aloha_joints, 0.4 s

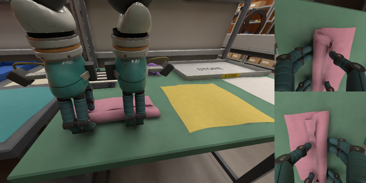R joints 97 38 -92 111 80 -71 -88, 394 -28 23, 13 1 -99, -99 -5 -13, 42, tips 0 -30 145, 12 29 147, -12 29 146. L joints 90 47 -87 116 -103 76 94, 392 80 23, 13 1 -99, 99 5 13, 42, tips 0 30 145, 12 -29 147, -12 -29 147. Torso joints 483. Base. Head -9 31. Camera 197 -13 201, 84 -13 -52, -15 -99 0
[1.579, 0.815, -1.523, 2.029, -1.801, 1.322, 1.633, 0.33, 0.000, 0.030, 0.145, 0.012, -0.029, 0.147, -0.012, -0.029, 0.147, 1.688, 0.671, -1.606, 1.932, 1.392, -1.242, -1.537, 0.34, 0.000, -0.030, 0.145, 0.012, 0.029, 0.147, -0.012, 0.029, 0.146, 0.483, 0.000, 0.000, 0.000, -0.149, 0.549]

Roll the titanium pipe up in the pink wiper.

[1.576, 0.814, -1.524, 2.028, -1.804, 1.321, 1.634, 0.26, 0.000, 0.025, 0.145, 0.012, -0.024, 0.147, -0.012, -0.023, 0.147, 1.686, 0.670, -1.608, 1.931, 1.388, -1.241, -1.537, 0.26, 0.000, -0.025, 0.145, 0.012, 0.024, 0.147, -0.012, 0.024, 0.147, 0.483, 0.000, 0.000, 0.000, -0.149, 0.548]
